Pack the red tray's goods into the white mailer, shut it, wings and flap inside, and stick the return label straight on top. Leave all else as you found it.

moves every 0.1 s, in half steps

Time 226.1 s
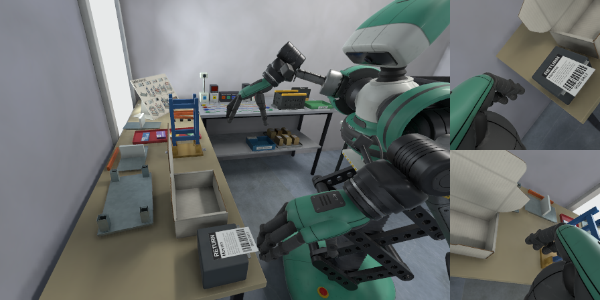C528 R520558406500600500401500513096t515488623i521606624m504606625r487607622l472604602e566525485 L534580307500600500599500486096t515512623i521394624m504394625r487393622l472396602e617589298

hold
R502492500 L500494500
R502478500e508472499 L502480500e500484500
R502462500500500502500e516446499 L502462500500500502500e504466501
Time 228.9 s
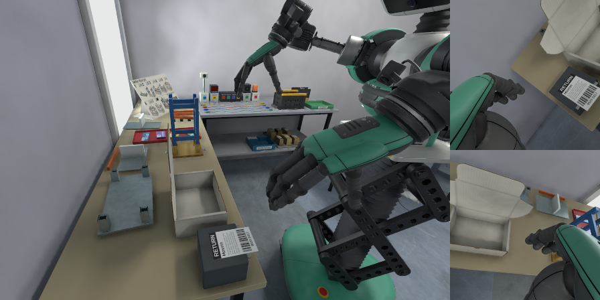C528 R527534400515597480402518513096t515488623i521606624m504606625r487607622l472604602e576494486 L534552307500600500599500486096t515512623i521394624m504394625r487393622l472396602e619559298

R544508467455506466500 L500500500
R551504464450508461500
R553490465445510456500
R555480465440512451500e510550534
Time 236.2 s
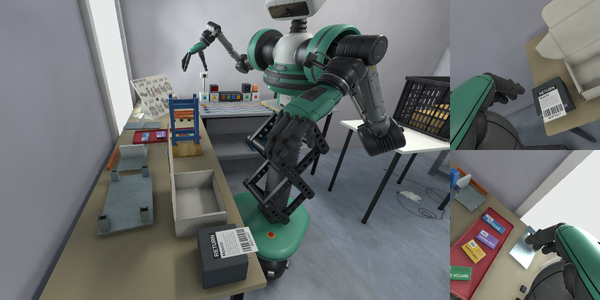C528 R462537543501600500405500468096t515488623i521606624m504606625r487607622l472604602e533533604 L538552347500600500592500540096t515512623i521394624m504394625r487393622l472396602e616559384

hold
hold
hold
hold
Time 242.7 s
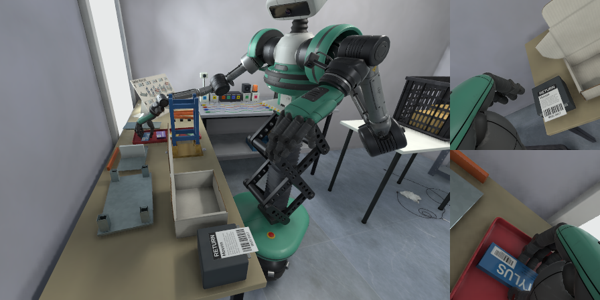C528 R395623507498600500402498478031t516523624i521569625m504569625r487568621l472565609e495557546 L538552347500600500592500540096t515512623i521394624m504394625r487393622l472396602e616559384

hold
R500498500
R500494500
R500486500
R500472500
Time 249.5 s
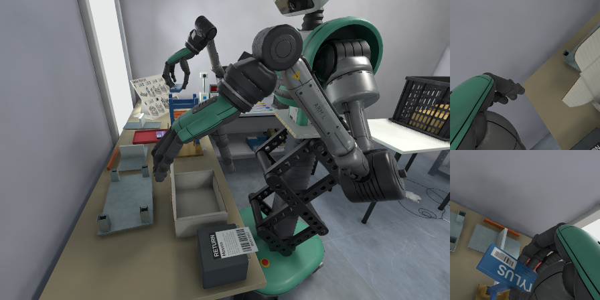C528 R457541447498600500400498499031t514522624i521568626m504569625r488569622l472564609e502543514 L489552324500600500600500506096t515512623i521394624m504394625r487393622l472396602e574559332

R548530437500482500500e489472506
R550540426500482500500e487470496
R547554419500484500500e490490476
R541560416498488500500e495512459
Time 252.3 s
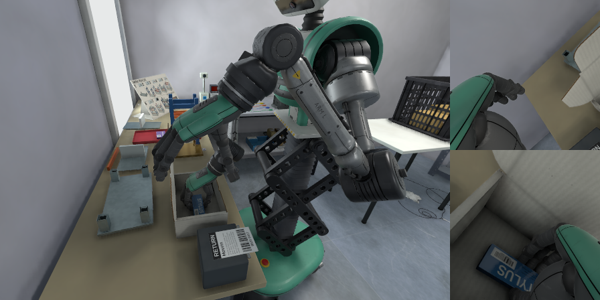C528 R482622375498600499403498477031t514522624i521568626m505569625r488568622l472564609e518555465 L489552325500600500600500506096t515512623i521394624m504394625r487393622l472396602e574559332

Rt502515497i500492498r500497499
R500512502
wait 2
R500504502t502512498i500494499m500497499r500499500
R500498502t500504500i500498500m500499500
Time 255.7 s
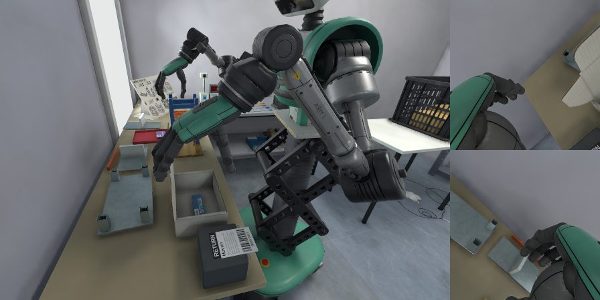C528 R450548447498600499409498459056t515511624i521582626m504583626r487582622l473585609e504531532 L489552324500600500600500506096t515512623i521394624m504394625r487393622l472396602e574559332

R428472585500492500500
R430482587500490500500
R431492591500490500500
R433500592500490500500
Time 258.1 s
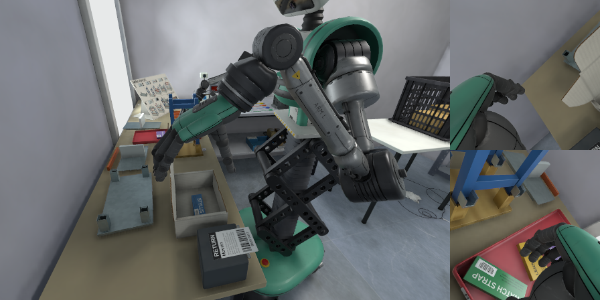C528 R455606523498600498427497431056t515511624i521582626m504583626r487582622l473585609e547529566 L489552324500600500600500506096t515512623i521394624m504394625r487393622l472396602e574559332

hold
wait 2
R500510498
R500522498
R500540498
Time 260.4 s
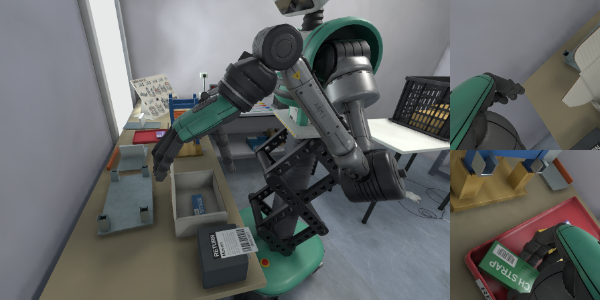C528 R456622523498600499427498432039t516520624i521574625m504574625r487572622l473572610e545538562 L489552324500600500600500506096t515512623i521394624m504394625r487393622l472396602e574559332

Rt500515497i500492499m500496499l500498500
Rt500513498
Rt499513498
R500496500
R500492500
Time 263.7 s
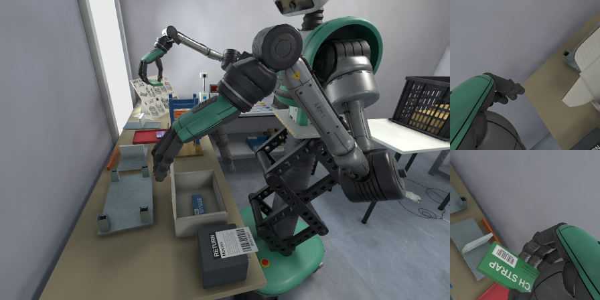C528 R421544487499600499424498435038t515520624i521573625m504574625r488573621l473570610e509524541 L489552324500600500600500506096t515512623i521394624m504394625r487393622l472396602e574559332

R557486407500504500500
R564492404500506500500
R568494403500506500500
R566492402500506500500
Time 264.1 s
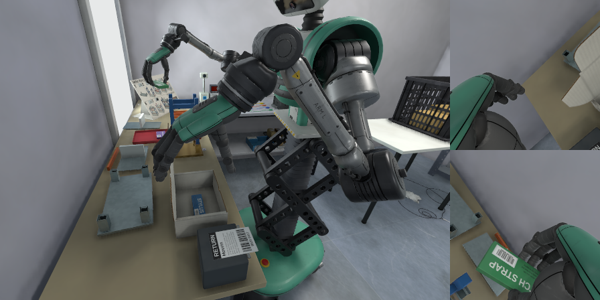C528 R433542467498600499421498438038t515520624i521573625m504574625r488573621l473570610e508526539 L489552324500600500600500506096t515512623i521394624m504394625r487393622l472396602e574559332

R566492402
R566494402498504500500e481498470
R570500407498506500500
R573510411500506498500
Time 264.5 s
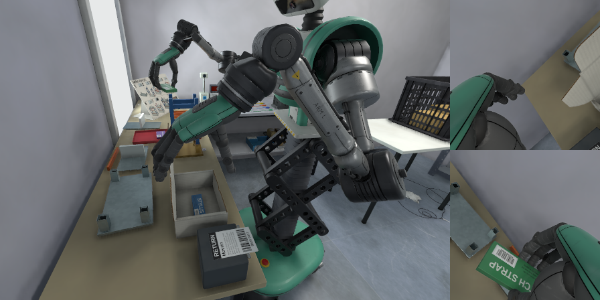C528 R445541450498600499419497441038t515520624i521573625m504574625r488573621l473570610e504526534 L489552324500600500600500506096t515512623i521394624m504394625r487393622l472396602e574559332

R576524416500508498500
R577534420500508500500
R580544425500510500500
R580548429500510500500t500514497i499493499r500499500
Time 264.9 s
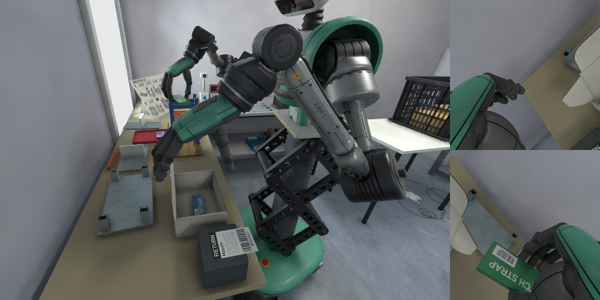C528 R462549432498600499415498447038t515520624i521573625m504574625r488573621l473570610e501530525 L489552324500600500600500506096t515512623i521394624m504394625r487393622l472396602e574559332

R574554428500510500500
R566560426500510498500
R553566422500512498500e492526430
R541570420500514500500e495526424
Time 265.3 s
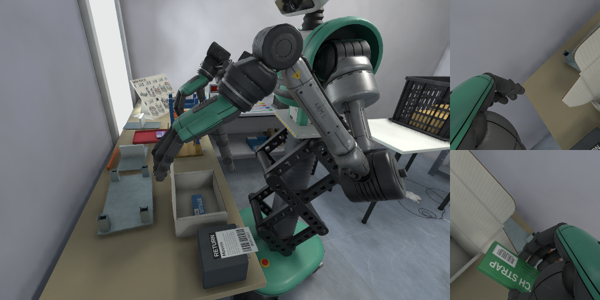C528 R474561416499600499411499454038t515521624i521574626m504574625r487574621l473570610e499536513 L489552324500600500600500506096t515512623i521394624m504394625r487393622l472396602e574559332

R531574418500514502500e500528419
R527578415500514500500e507532416
R525578415500514500500e514530413
R525578415500516500500e520528412
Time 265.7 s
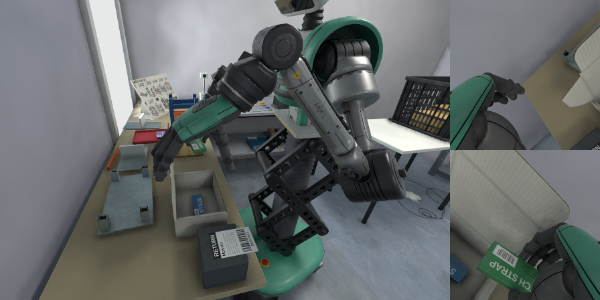C528 R479575401499600500408499462038t515521624i521574626m504574625r487574621l473570610e500541496 L489552324500600500600500506096t515512623i521394624m504394625r487393622l472396602e574559332

R525578417498516502500e524524413
R523578417498514502500e526516413
R518578424500514502500e529514416
R512578431500512500500e536516423
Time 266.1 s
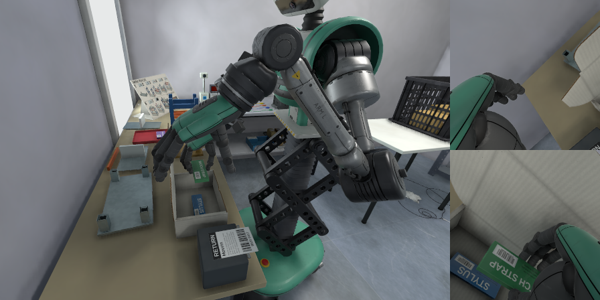C528 R483593383498600500404498473038t515521624i521574626m504574625r487574621l473570610e505545478 L489552324500600500600500506096t515512623i521394624m504394625r487393622l472396602e574559332

R505578448500510500500e537518440
R497576463498506500500e534518455
R491574480e527518474
R489568492e525524486
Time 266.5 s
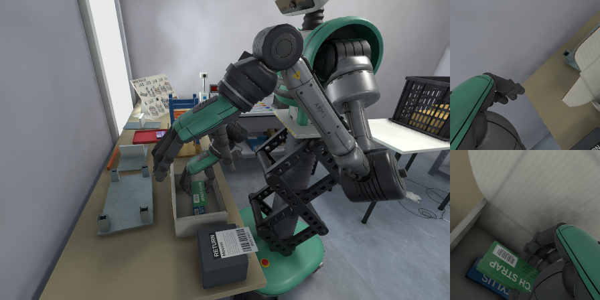C528 R483608375498600500403498476038t515521624i521574626m504574625r487574621l473570610e511549468 L489552324500600500600500506096t515512623i521394624m504394625r487393622l472396602e575559332

R492560501e521526494
R496550501
R498536502
R500526502e515514497
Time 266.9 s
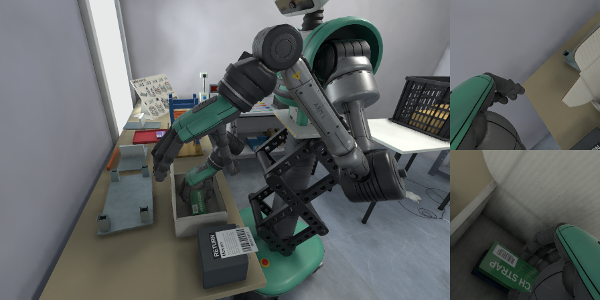C528 R482617375499600499403498476038t515521624i521574626m504574625r487574621l473570610e515553466 L489552324500600500600500506096t515512623i521394624m504394625r487393622l472396602e574559332

R500516502e514516499
R502510500e513514498
Re506508499
hold
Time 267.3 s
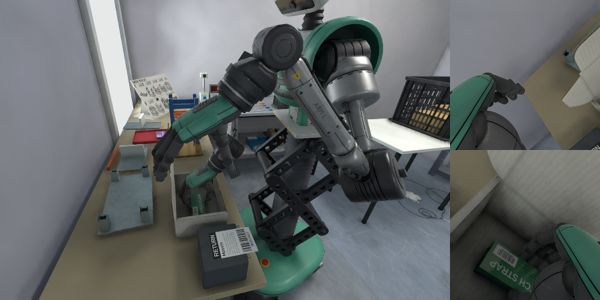C528 R482619375498600499403498476038t515521624i521574626m504574625r487574621l473570610e518555466 L489552324500600500600500506096t515512623i521394624m504394625r487393622l472396602e575559332

hold
Rt500510498i500494499
R500498502t500503500i500498500m500499500r500499500
R500496502t500499500i500501500m500501500r500501500l500501500
Rt500499500i500502500m500502500r500502500l500502500
R500492500t500499500i500502500m500502500r500503500l500503500
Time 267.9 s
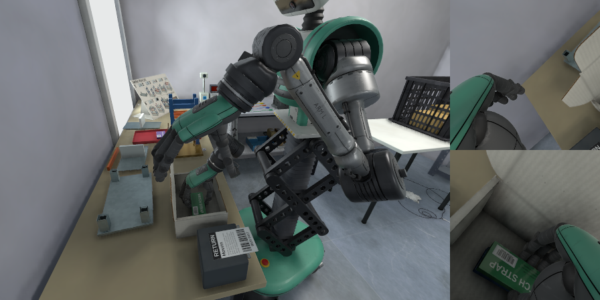C528 R482619376498600499403498476041t515519624i521575626m504575625r487575622l473571610e517555466 L489552324500600500600500506096t515512623i521394624m504394625r487393622l472396602e575559332

R500484500t500498500i500502500m500503500r500503500l500503500
R500468500t500494500i500505500m500505500r500505500l500507500
R500456500r500505500l500510500
R504440503
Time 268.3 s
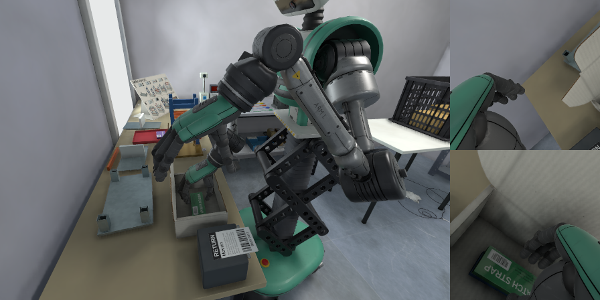C528 R482613376498600499403498476051t514514624i521580626m504580625r487580622l473579610e516554467 L489552324500600500600500506096t515512623i521394624m504394625r487393622l472396602e575559332

R509428508
R509420520t501495500i500505500m500505500r500505500l500506500e471484523
R504420535r500505500e459472535
R494422556e450464554
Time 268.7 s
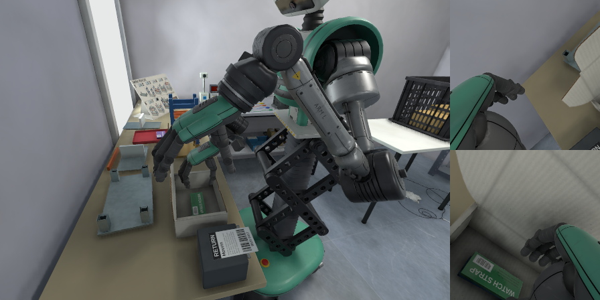C528 R483598379498600499403498476059t515510624i521584626m504584625r487585622l472588610e510551472 L489552324500600500600500506096t515512623i521394624m504394625r487393622l472396602e574559332

R487422573t500498500e445454567
R481428586e449452578
R476430589e459460582
R474430591e471470584
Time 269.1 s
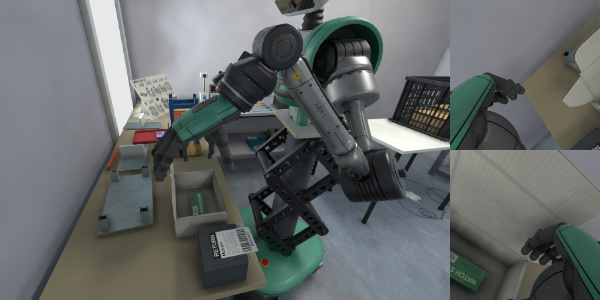C528 R480583395498600499403497476062t515508624i521585626m504585625r487586622l472588610e501542488 L489552324500600500600500506096t515512623i521394624m504394625r487393622l472396602e574559332

R474430591e481474584
R472432590
R470434590
R462438589
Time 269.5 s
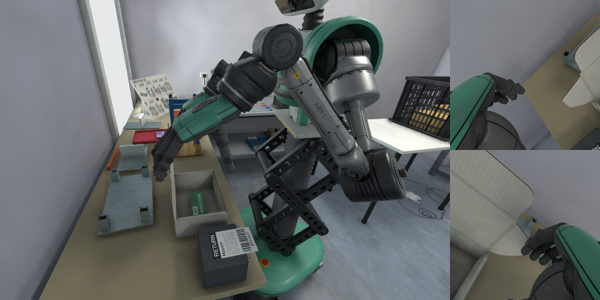C528 R475570413498600499403498476062t515508624i521585626m504585625r487586622l472588610e499538505 L489552324500600500600500506096t515512623i521394624m504394625r487393622l472396602e575559332

R452438585502498500500
R443444581
R435448580e506468570
R431450579e509466565
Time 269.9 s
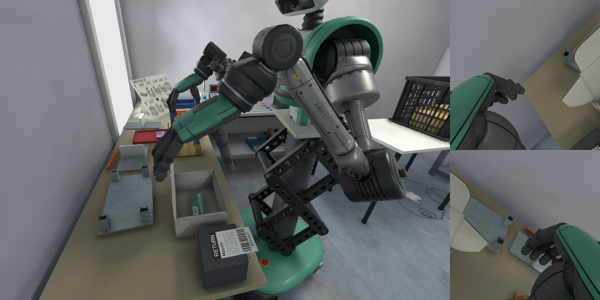C528 R464558430498600500403498475062t515508624i521585626m504585625r487586622l472588610e500532520 L489552324500600500600500506096t515512623i521394624m504394625r487393622l472396602e575559332

R429450579e512474557
R429450579e516484548
R429452579
R431456579498498500500
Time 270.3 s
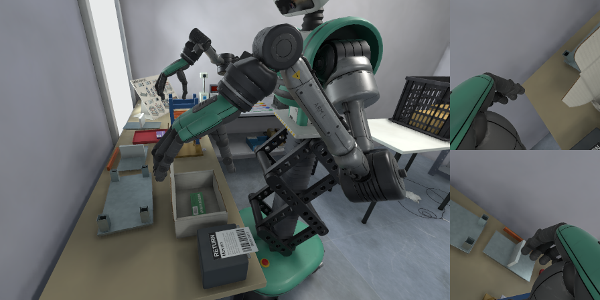C528 R450549447498600500403498475062t515508624i521585626m504585625r487586622l472588610e503528530 L489552324500600500600500506096t515512623i521394624m504394625r487393622l472396602e574559332

R431464581
R432476585
R433486590
R436496594502498500500
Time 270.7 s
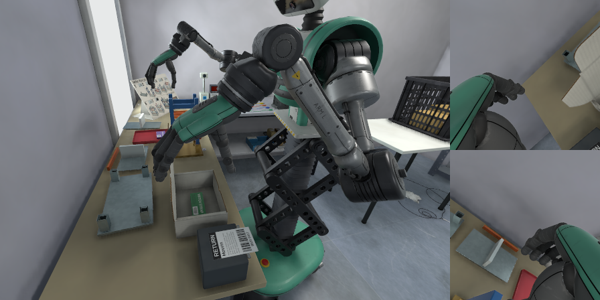C528 R437543464498600499403498474062t515508624i521585626m504585625r487586622l472588610e506525538 L489552324500600500600500506096t515512623i521394624m504394625r487393622l472396602e574559332

R438506595
R441518591500498500500
R446532586500498502500
R456550577500498502500e522508524
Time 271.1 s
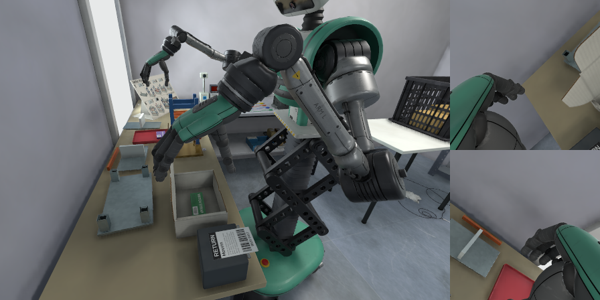C528 R426546480499600499404499473062t515508624i521585626m504585625r487586622l472588610e510525543 L489552324500600500600500506096t515512623i521394624m504394625r487393622l472396602e574559332

R465566569e522512522
R475584561500498500500e523520520
R480596555
R483602552
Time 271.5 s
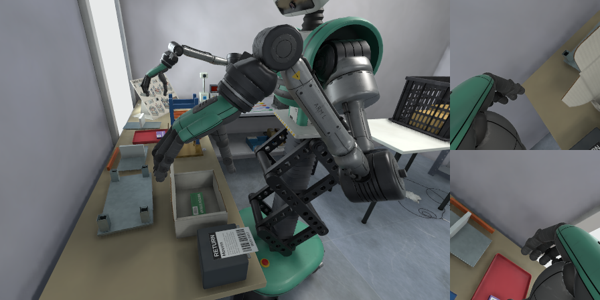C528 R419563496498600499404498471062t515508624i521585626m504585625r487586622l472588610e515529547 L489552324500600500600500506096t515512623i521394624m504394625r487393622l472396602e574559332

R483602552
R485602552
R485602552500498500500
R485602550
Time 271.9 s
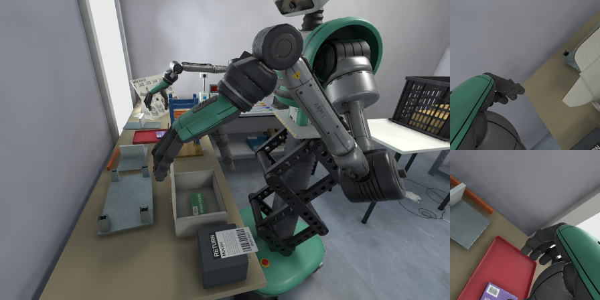C528 R416583506499600499404498470062t515508624i521585626m504585625r487586622l472588610e518535547 L489552324500600500600500506096t515512623i521394624m504394625r487393622l472396602e574559332

R483600550
R486590546
R487574538500500502500
R491552527
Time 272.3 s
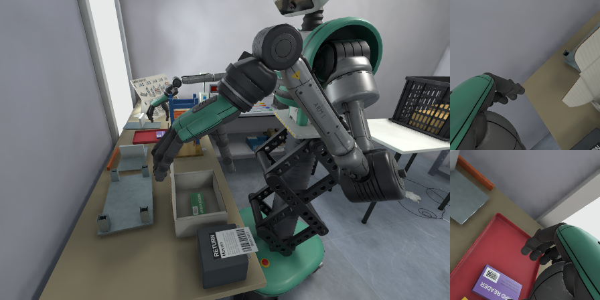C528 R413602515499600499405498470062t515508624i521585626m504585625r487586621l472588610e518541544 L489552324500600500600500506096t515512623i521394624m504394625r487393622l472396602e574559332

R495532515
R499514508e496498497
hold
hold
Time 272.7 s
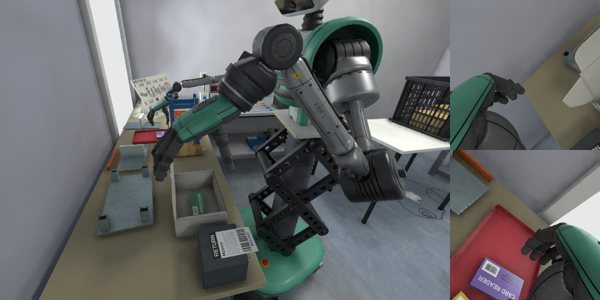C528 R413606517498600499405498470062t515508624i521585626m504585625r487586621l472588610e517541542 L489552324500600500600500506096t515512623i521394624m504394625r487393622l472396602e574559332

hold
R500500500
R500506500
R500514500
R500530498
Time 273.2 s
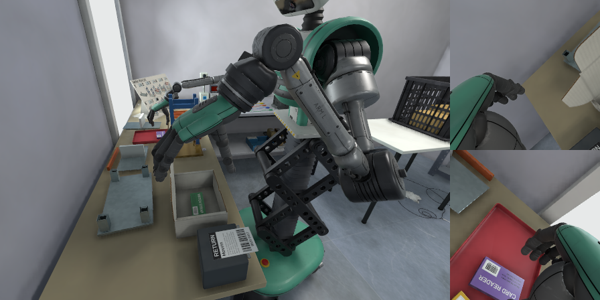C528 R413607518498600499405498470062t515508624i521585626m504585625r487586622l472588610e517542542 L489552324500600500600500506096t515512623i521394624m504394625r487393622l472396602e574559332

R501546496
R501552496
R500546498
R500536500
